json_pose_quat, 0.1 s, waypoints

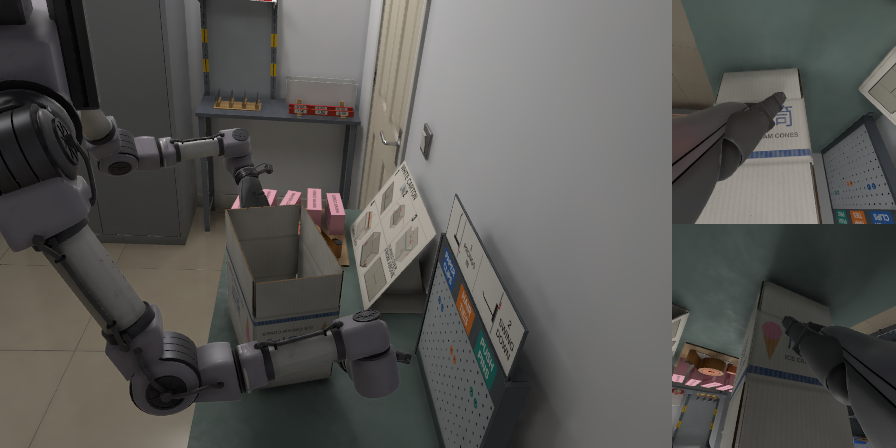R 494 -137 1086, 19 97 16, -37 22 -90, 29, tips 56 104 74, 30 143 97, 5 152 103, -20 144 98, -44 120 88. L 496 264 1087, 43 -89 17, 29 31 90, 28, tips 56 -104 74, 30 -141 100, 5 -154 102, -20 -145 98, -44 -120 88. Base. Camera 161 -854 1803, 34 77 -53, 93 -36 8
{"right": {"position": [0.494, -0.137, 1.086], "rotation": [0.757, -0.618, 0.195, 0.083], "gripper": 0.029, "thumb": [0.056, 0.104, 0.074], "index": [0.030, 0.143, 0.097], "middle": [0.005, 0.152, 0.103], "ring": [-0.020, 0.144, 0.098], "little": [-0.044, 0.120, 0.088]}, "left": {"position": [0.496, 0.264, 1.087], "rotation": [0.764, 0.587, 0.268, 0.014], "gripper": 0.028, "thumb": [0.056, -0.104, 0.074], "index": [0.030, -0.141, 0.100], "middle": [0.005, -0.154, 0.102], "ring": [-0.020, -0.145, 0.098], "little": [-0.044, -0.120, 0.088]}, "base": [0.000, 0.000, 0.000]}

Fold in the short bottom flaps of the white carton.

{"right": {"position": [0.494, -0.136, 1.086], "rotation": [0.756, -0.621, 0.189, 0.080], "gripper": 0.028, "middle": [0.005, 0.153, 0.101], "ring": [-0.020, 0.145, 0.098], "little": [-0.044, 0.122, 0.085]}, "left": {"rotation": [0.765, 0.587, 0.264, 0.018], "thumb": [0.056, -0.105, 0.074], "index": [0.030, -0.144, 0.096], "middle": [0.005, -0.153, 0.102], "little": [-0.044, -0.122, 0.085]}, "base": [-0.012, 0.003, -0.002]}
